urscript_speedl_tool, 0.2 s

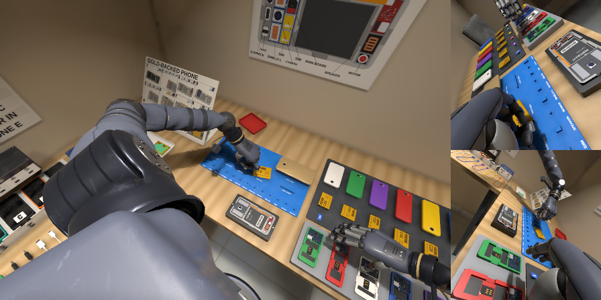R 361 626 128, -19 97 18, -70 -26 67, 96, tips 15 -12 123, 21 106 124, 4 106 125, -13 107 122, -28 104 102. L 87 665 447, 1 100 2, -88 0 48, 3, tips 17 -33 107, 18 -59 108, 6 -43 70, -10 -41 62, -22 -40 56. Base. Head 51 51. Camera 715, 0 78 63, 100 0 0

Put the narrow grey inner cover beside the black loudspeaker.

speedl(in_tool([0.000, 0.000, 0.000, 0.00, 0.00, 0.00]), a=5) # right
rq_move(0) # right
set_thumb([0.000, 0.000, 0.000]) # right
set_index([0.000, 0.000, 0.000]) # right
set_middle([0.000, 0.000, 0.000]) # right
set_ring([0.000, 0.000, 0.000]) # right
set_little([0.000, 0.000, 0.000]) # right
speedl(in_tool([0.175, -0.150, -0.017, -0.07, 0.11, -0.03]), a=5) # left
rq_move(253) # left
set_thumb([0.000, 0.000, 0.000]) # left
set_index([0.000, 0.000, 0.000]) # left
set_middle([0.000, 0.000, 0.000]) # left
set_ring([0.000, 0.000, 0.000]) # left
set_little([0.000, 0.000, 0.000]) # left
set_base([0.000, 0.000, 0.00])
set_head([0.00, 0.00])
